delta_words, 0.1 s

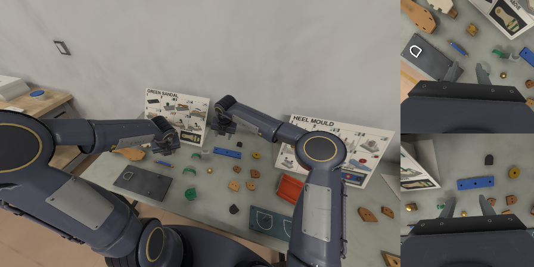R 117 534 515, 8 97 23, 95 -1 -31, 56. L -149 532 413, -10 94 32, 96 1 28, 42. Base. Camera 710, 0 71 71, 100 0 0

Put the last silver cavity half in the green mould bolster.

R left 22 down 16 near 8 ccw 5 open 12 L right 0 B500500500
